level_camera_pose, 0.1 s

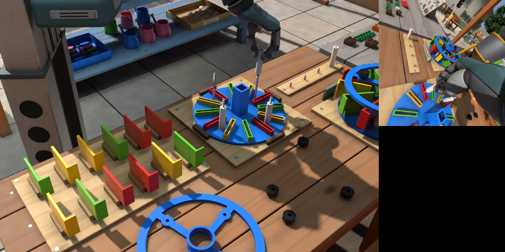R 189 524 935, 1 100 0, 98 -1 -21, 6, tips 16 35 125, 22 59 125, 4 54 125. Base. Camera 680, 0 64 77, 100 0 0
R547631484501600500598499479006t500500500i500500500m500500500 B500500500

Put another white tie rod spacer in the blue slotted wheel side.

R547632484501600500598499479000t498509497i500496499m501493497
